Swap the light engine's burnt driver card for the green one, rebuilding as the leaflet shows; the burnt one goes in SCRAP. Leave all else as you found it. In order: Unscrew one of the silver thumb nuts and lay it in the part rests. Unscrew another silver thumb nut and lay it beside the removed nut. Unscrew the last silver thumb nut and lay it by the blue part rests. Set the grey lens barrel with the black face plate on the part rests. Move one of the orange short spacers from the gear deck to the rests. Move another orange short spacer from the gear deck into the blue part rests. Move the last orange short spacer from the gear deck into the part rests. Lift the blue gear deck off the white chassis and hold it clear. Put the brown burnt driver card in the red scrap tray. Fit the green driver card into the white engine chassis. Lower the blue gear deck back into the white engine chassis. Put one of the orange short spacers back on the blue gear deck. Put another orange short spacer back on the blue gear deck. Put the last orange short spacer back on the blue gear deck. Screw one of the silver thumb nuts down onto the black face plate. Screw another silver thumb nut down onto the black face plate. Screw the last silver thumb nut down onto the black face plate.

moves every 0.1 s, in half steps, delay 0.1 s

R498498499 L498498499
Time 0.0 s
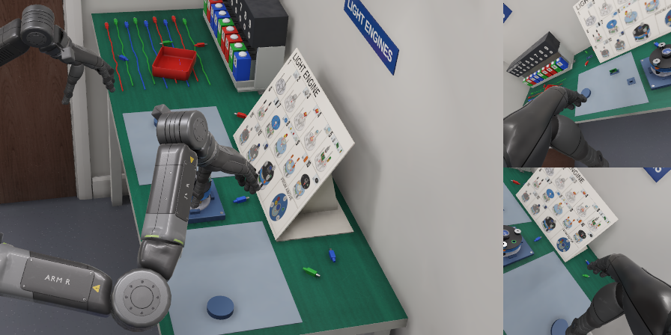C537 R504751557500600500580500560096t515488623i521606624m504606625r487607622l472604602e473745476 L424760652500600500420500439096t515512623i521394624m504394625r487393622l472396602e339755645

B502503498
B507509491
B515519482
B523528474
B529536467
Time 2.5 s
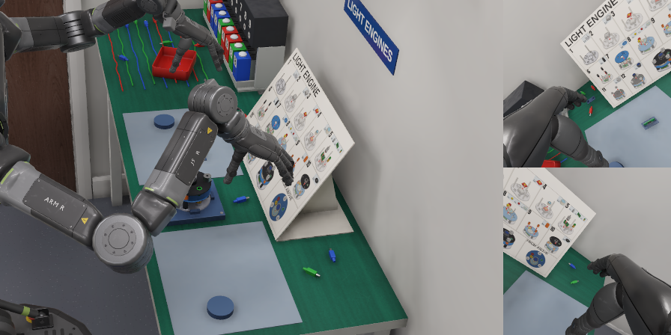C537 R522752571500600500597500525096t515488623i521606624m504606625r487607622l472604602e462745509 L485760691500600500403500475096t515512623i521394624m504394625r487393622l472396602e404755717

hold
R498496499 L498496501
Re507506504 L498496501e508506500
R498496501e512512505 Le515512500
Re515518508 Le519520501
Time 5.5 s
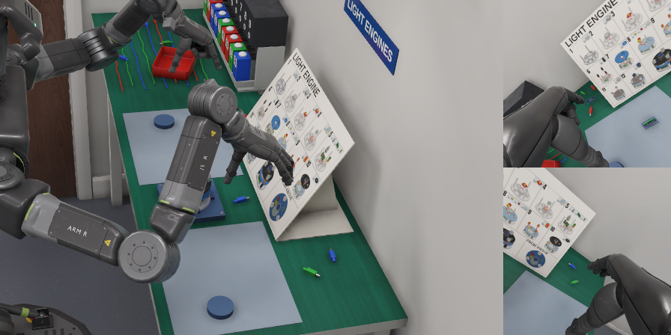C537 R522752571500600500597500525096t515488623i521606624m504606625r487607622l472604602e473757514 L485760691500600500403500475072t515512623i515394624m506457574r490460567l479462563e417767718

Ri495500500m502442464r502438474l505451500 Ll501500498
Rm502457455r502445453l507438474
Ri498500500m502481466r503470452l505457455
Rl503485459 Ll500499499
Rm500498493l500499480
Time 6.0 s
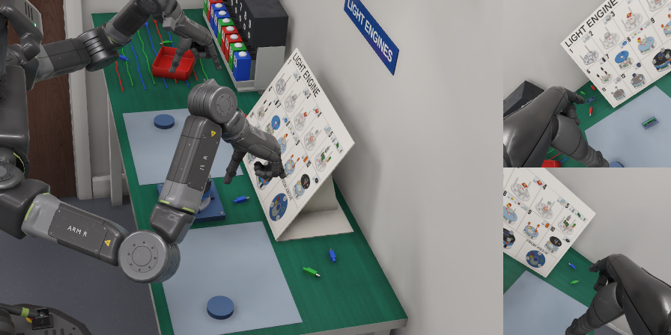C537 R522752571500600500597500525072t515488623i516605624m506545580r490540574l478538572e473757514 L485760691500600500403500475072t515512623i515394624m506457574r490460566l479462560e417767718

Rm500499495l501500494
R495500504500504500500t500505501i500495501r500501496l500500498 L495500491500502500500t500495501i500504501
R487504512500510500500t500510501i500490501e501492498 L489504476500506500500t500490502i500510502e496494507
R476512525500520500500t500512501i500488501e501482498 L479510454500512500500t500488501i500512501e485486514
R465518539500530500500t500513500i500487500e503474503 L469516432500518500500t500487500i500513500e479478520
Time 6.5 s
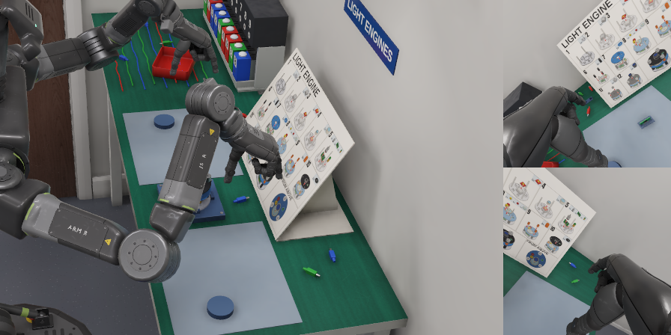C537 R521753573500600500598500521060t515495624i516597625m506543574r490540567l478539560e473757514 L484761688500600500403500477061t515505625i515402625m506457574r490460566l479461560e417767718

R456522550500536500500t500512500i500487500e506468515 L462520415499524498500t500490500i500511500e479472520
R454526552500538500500t500513500i500487500e511466524 L458528408500526500500t500489500i500512500e484468517
R455526554500538500500t500514500i500487500e511462532 L460528407498526501500t500488500i500511500e494474508
R455526554500540500500t500512500i500488500e510448537 L460526407498526501500t500486499i500513499m500500499r500499499l500500499e509490495
R455526554500540500500t500510500i500488500e507432540 L464522416498524501500t500501500i500501500m500499500r500499500l499500500e519504486
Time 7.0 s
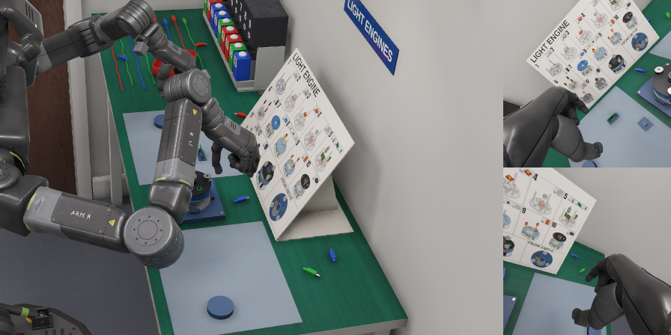C537 R510759585500600500599500490030t515515624i516577625m506543574r490540566l478539560e475749518 L475768667500600500400500498033t515487625i516421625m506457574r490460566l479461560e413761722

R454526552500540500500t500508500i500491500e503426543 L472518435500518500500t499500500i499500500l500501500
R454526552502540499500t500508500i500496500e500424552 L482508459500510500500t501487498i501514498m500500499r499500500l500500499
R455528554502542501500t500503500i499497500e499432565 L490504480t503465491i504534490m500500497r500500497l501500497
R455526554500542500500t500503500e497438571 L496498495498502501500t500499500i500499500m500500501r500501500l500499500
R456524552500540500500t501509498i501490498m500500499r500500499l501500499e496450576 Lt499513502i498484503m500500502r500500501l500500501
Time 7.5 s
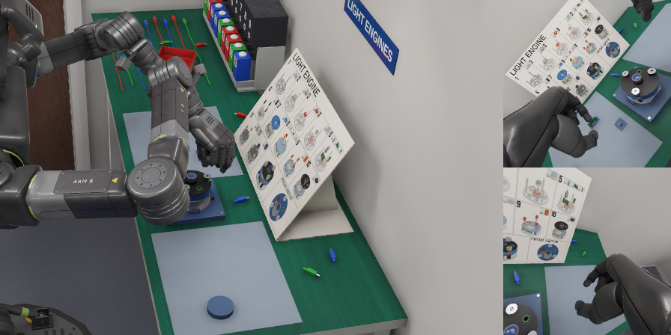C537 R499766599500600500590500456014t515526624i515567625m506543574r490540566l478539560e476731530 L470771655500600500400500508000t517464621i518446620m506456572r490460564l479461558e417761720

R458520545500536500500t500501500i500499500m500501500r501500500l501500500e493456571 Lm500500502l500500502
R468518536501528502500t499500500e490466555
R479508522502518499500t499497501m500500501e489470536
hold
Rr499500500
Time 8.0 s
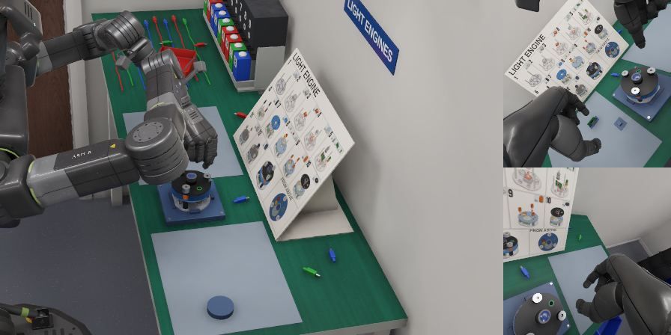C537 R492771608500600500577500436011t515528624i515565625m506544574r491540566l479539560e474721546 L470771655500600500400500509029t515483624i515423626m506456574r490460566l479461560e417761720

hold
R497498497
hold
hold
hold
R497498497 L497496497
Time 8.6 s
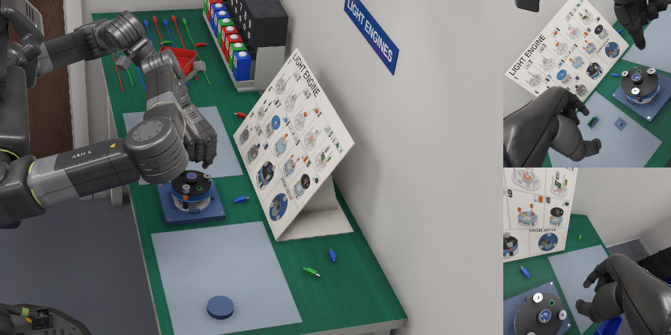C537 R492771608500600500577500436012t515528625i515565625m506543575r490540566l479539560e473720546 L470771655500600500400500509029t515484624i515423626m506456574r490460566l479461560e417762720

hold
hold
hold
R500500500500508500500 L500504494498504494500
R501504504500516500500e497492518 L503510487497508490500
R503508510500526500500e491482536 L506520478495516483500
